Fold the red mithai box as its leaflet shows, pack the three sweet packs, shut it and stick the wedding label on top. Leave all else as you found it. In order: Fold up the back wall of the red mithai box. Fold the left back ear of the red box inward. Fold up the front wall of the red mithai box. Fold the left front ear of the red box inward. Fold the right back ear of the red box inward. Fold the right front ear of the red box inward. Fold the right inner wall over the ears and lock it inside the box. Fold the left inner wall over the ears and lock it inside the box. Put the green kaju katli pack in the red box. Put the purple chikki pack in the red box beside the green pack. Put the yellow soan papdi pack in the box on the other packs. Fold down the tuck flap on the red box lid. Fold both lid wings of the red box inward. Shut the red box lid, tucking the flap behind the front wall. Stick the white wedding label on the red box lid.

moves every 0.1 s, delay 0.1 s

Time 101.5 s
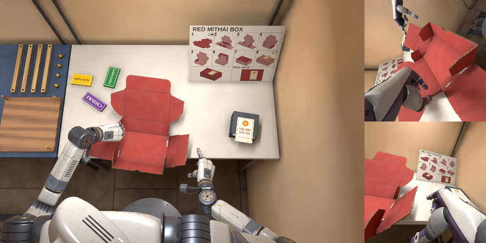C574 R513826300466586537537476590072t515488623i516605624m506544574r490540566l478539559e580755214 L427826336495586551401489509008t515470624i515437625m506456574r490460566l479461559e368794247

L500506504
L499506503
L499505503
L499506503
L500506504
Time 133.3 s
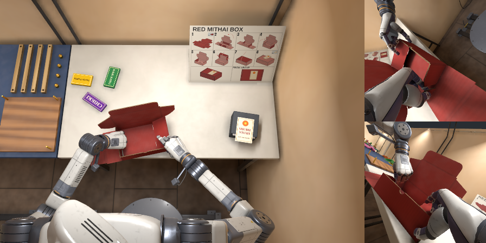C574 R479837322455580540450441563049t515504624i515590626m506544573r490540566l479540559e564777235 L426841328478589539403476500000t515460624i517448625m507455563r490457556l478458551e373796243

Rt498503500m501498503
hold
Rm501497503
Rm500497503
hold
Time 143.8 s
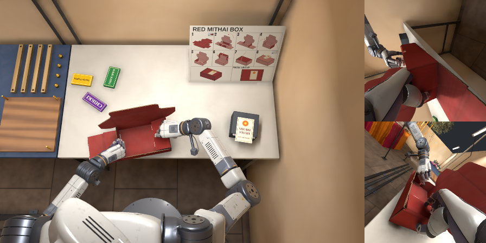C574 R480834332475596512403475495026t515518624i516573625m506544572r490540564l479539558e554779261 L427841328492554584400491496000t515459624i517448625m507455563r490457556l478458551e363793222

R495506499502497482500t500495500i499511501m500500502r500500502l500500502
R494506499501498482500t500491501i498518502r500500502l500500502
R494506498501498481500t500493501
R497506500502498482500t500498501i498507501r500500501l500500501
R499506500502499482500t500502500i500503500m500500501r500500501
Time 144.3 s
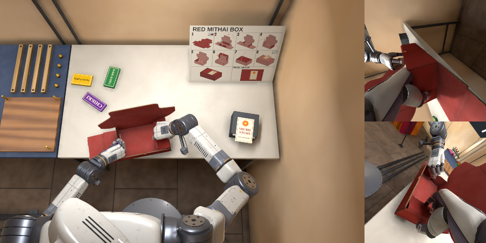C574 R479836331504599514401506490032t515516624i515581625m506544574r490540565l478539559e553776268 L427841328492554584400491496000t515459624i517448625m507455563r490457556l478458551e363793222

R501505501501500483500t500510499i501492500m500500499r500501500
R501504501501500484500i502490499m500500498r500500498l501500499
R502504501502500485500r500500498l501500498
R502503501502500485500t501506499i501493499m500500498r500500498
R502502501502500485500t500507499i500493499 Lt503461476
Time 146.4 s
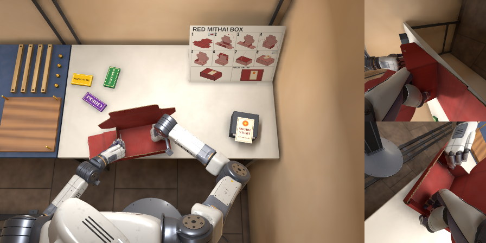C574 R484838332544588519412546491007t516535623i516569626m506544571r490540562l479539557e545775277 L427841328492554584400491497000t515459623i517448625m507455563r490457556l478458551e363793222

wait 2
R502500502499500502500
R502499501499500505500
R503498501499501508500
R503498501499501511500t500502499i500492498
R503498501499501512500
R503498500499500512500
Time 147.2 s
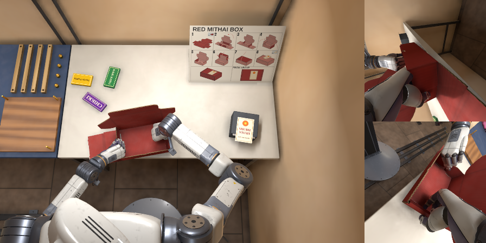C574 R484837332536592518408538491005t516536623i515568625m506544571r490540562l479539557e548775275 L426841328492554584400491497000t515459623i517448625m507455563r490457556l478458551e363792222

R502498501499500511500
R502499501499500509500t500503500i501493499
Rt500504499i501492498m500500499
Rt500505499i501492498
Rt500507498i501490497l500500499
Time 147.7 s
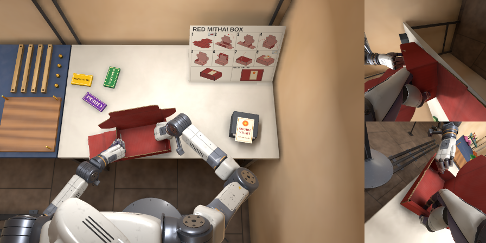C574 R484836331521596516403523491003t516537623i515565625m506544570r490540562l479539557e552775271 L427841328492554584400491497000t515459623i517448625m507455563r490457556l478458551e363792222

Rt500508498i501490498m500500499r500501499
Rt500509497i501489497
Rt501510497i502488497
Rt501511496i502486496r500500499
R500500500499500502500t501512496i503485495m500500499l500501499
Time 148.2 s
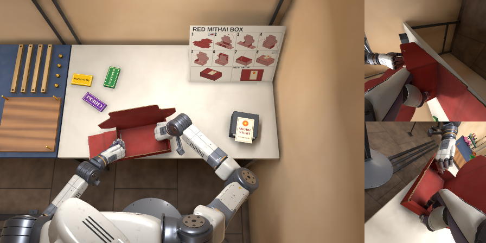C574 R484836331521596516403523491000t516538623i515564625m506544569r490541562l478539556e552775271 L427841328492554584400491497000t515459624i517448625m507455563r490457556l478458551e363792222

R501500500499500505500t501513495i503484495r500500498
R502502500499501509500t501515494i502483494m500500498l500501498
R503503499499501513500i502482494m500500497r500501498
R503506499498501514500t502516494i503481494r500501498l501501498
R502509500499500512500i503481493m500500497r500501498l500501498
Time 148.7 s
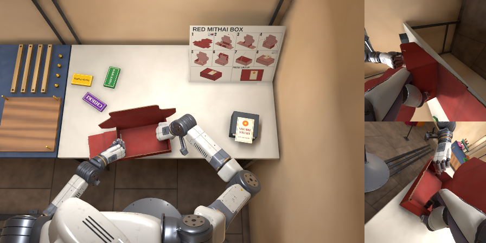C574 R484837331508599515401510492000t515539622i515563625m506544566r490542559l478541554e555775267 L427841328492554584400491497000t515459623i517448625m507455563r490457556l478458551e363793222

R501512501499500507500i503482493m500501498r499501498
R500514500499500504500i502483494m500501498r499501498l500500498
R500515499t502514495i502484495
R501517498t502514495i503485495
R501519498 L498507499
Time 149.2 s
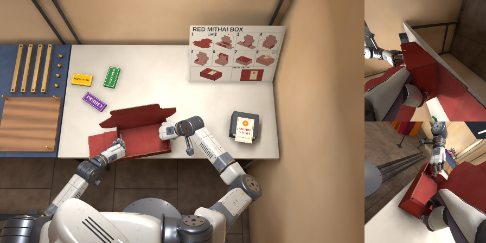C574 R484839332498599515400499492000t515538623i516560624m506546562r490543557l478541551e555776265 L427841328492555583400491496000t515459624i517448625m507455563r490457556l478458551e364793222

R502520498m500499501
R503520498
R503520498
hold
hold
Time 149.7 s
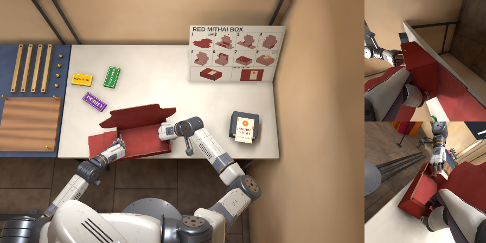C574 R484839332498599516400499492001t515536623i517557624m506546560r490543556l478541551e554776265 L427841328491555583400491496000t515459624i517448625m507455563r490457556l478458551e364793222

R504516498498500500500
R504513498498500502500
R504508499497500504500
R504503499497500506500e504499497
R504500499497500510500
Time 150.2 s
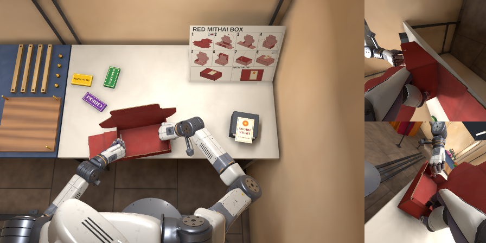C574 R484839332496599515400497492001t515536623i517557624m506546561r490543556l478541551e555776265 L427841328492555583400491496000t515459624i517448625m507455563r490457556l478458551e364793222

R505499500498500513500
R504499500498500514500
R504500500499500512500
R503502501t501515495
R501506501
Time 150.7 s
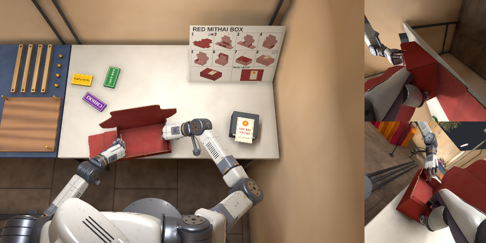C574 R484838331478597513402479492001t515536623i517558624m506546562r490543556l478541551e556777262 L427841328492554584400491496000t515459624i517448625m507455563r490457556l478458551e363793222

R501510501499500499500
R500513500499500497500
R500515500500500494500
R500517500500500493500
R500518499499500491500
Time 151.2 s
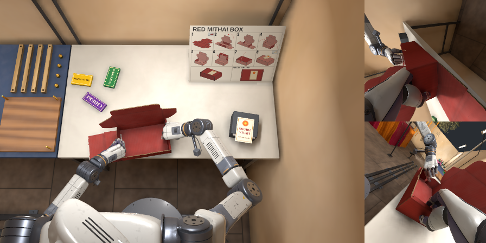C574 R484839331479597513402480492001t516536624i517557624m506547561r490543556l478541551e555777262 L427841328492555583400491496000t515459624i517448625m507455563r490457556l478458551e364793222

R500519499499500490500
R499519499499499489500t501516494i501491496
R499519499499499489500
R499519499499500491500
R499519499499500493500
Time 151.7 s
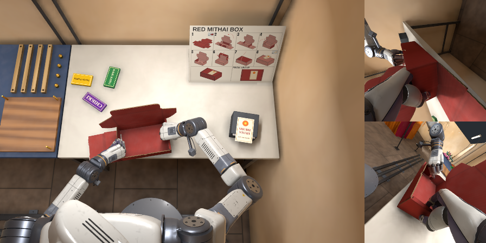C574 R484840332494599515400495492000t516537623i517556623m507546559r490543556l478541551e555776265 L427841328492555583400491496000t515459624i517448625m507455563r490457556l478458551e364793222

R500518499
R500518499498500497500
hold
Lt504461476i508537476
R501517499
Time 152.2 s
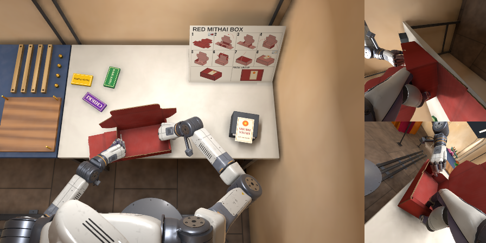C574 R484840332500599516400501493000t516537623i517556623m507545558r490543556l478541551e555776266 L427841328492555583400491496000t515459624i517448625m507455563r490457556l478458551e364793222

R501518499
R501519498
R501519498498500498500
R501520497498500497500
R501521497
hold
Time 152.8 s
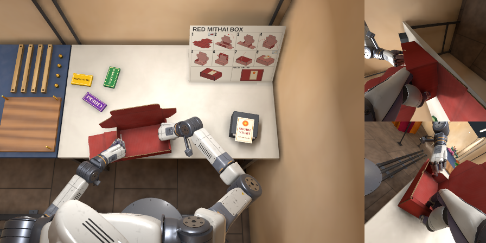C574 R484840332501599516400502493000t516537623i517556623m507545558r490543556l478541551e555776266 L427841328492554583400491496000t515459624i517448625m507455563r490457556l478458551e364793222

R501519497t501508498i500496499m500500502
R502516497t501500500i500501500m500500501
R502513497498500500500t501498500i500503500
R503508497498500501500m500500501
R504503497498500502500
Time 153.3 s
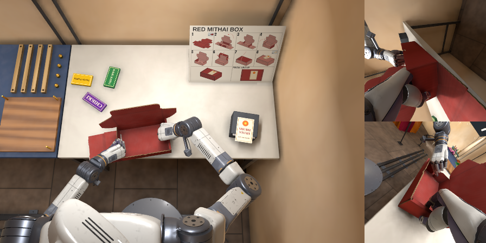C574 R483841332501599515400502493003t515533624i517556623m506545557r490543556l478541551e555776266 L427841328492555583400491496000t515459624i517448625m507455563r490457556l478458551e364793222

R504499498t500498500i500503501
R504494499499500502500t501496500i500502501m500499502r500500501l500500501
R504489500499500503500t500496500m500499503
R503488501i500501500m500499504r500499502
R501490501500500502500m500500502l500499501
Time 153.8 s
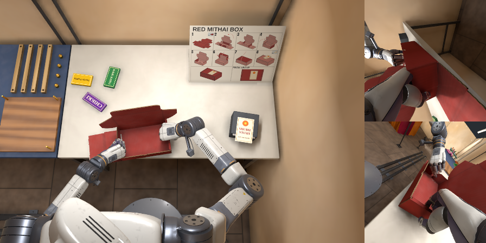C574 R485838331498599514400499493008t516530624i517561624m506544560r490543557l478541552e557775265 L427841328492554584400491496000t515459624i517448625m507455563r490457556l478458551e363793221

R500493502
R500497501500500501500
Ri499499500l501500500
hold
hold
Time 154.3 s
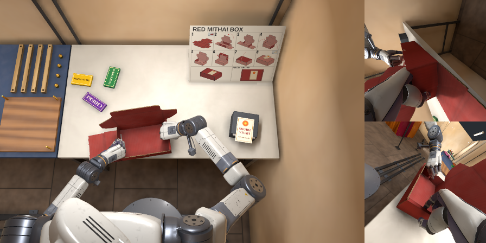C574 R485835331496599514400496493009t515529624i516562624m506544562r490542558l478541552e558774265 L427841328492554584400491496000t515459624i517448625m507455563r490457556l478458551e363793221

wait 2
R500502502i501499499
hold
Ri501498500
hold
Ri500498500
hold
R499500501t500501500i500497499 Lt502470484i506529483
R498494501500500498500 L498507500t501489496i502511496
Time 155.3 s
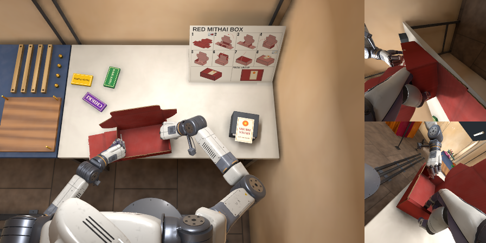C574 R485835331496599514400496493009t515529624i517561624m506544562r490542558l478541552e558774265 L427841328492554584400491496000t515460624i517448625m507455563r490457556l478458551e363793221

R496487501500500495500t499503501i498504501m500499513r500498508l501499507 L498506500t500501500i500499500
R491479501500501492500i498506502 L499504500502501501500t500503500i500497500
R484477501499502491500t500504500 L499502500t500504500i499495500
R471485500496504490500t500505500l500500502 L500500500501500500500t500513500i498485500m500501505r500502504l500502503
R461498500494505491500t500503499i500496499 L501497499500499500500t500507500i499491500m500501504r500501503
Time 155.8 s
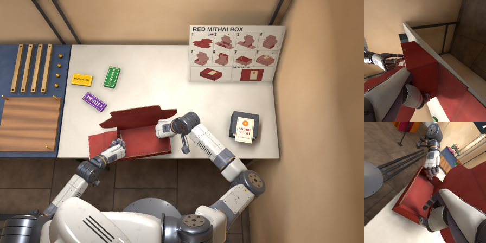C574 R481828331506599513400507494007t515533624i515566626m506543574r490540566l479539559e557773268 L427840328492554584400491497000t515464624i516444625m507455563r490457556l478458551e363793222

R462519500494506493500t501508498i502489497m500500498r500501498l500500499 L502490498493499499500t500510500i499488500m500501507r500502507l501502506e509502497
R472534502495505495500t500504500i500494500m499500500r500501500l500499500 L502482497487498499500t500504500i500495500m500500504r500500504l500500504e511503500
R484539501497504496500t500501501 L501477496483496498500t500515500i500485500m500499504r500500504l501500502e512504503
R490533501498502498500t500500501i500499501m500500501r500500501l500500501 L499478494482494497500t500525500i500476500m500500502r500500502l500500502e511505505
R495520500499501499500t500503500i501495500 L497480491481493496500t500529501i500470500m500500504r500500502e511504504
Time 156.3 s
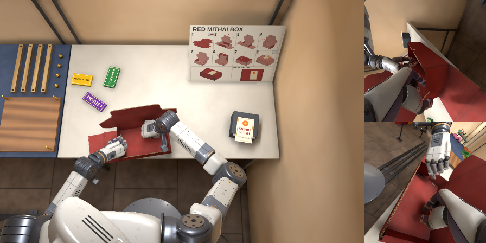C574 R468839331517598504401517501000t515538624i516560626m506543574r490541566l478538560e543777276 L427834326490568572400492494025t515480624i515425625m507456571r490458563l478460557e367794221

Rt500504500i501495500 L495481490482492495500t500522500
Rt500504500i501495500 L494482490482491495500r500501502l500500501
Ri500495500 L492484489483490494500t500504499
Rt500505498i500494498r500500499l501500499 L485489487484490493500l501500501
Rt501513496i502487495m500500497r500500497l501500497 L477496484486489492500
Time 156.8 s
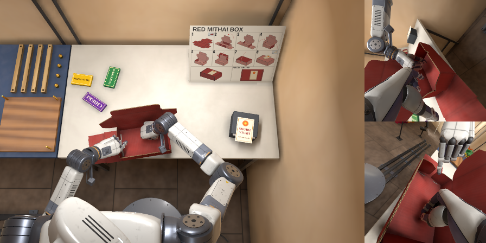C574 R467842331517598503402517502000t515541624i516553626m506543574r490541566l478539560e540779276 L423826319489589545402498480065t515507624i515399625m507456574r490460566l478460559e371795223

Rt501514495i502487494 L471500482487489491500l501501501e490495483
Rt501505499i501496499m500500497r500500497l501500497 L469501481487488490500e490494480
Rt501504499m500500497r500500497l501500497 L468501480487488489500e489492480
Ri501496499m500500497 L468502480487488489500e488491479
Rt500503498m500500497r500501498l500501499 L470505480489488489500
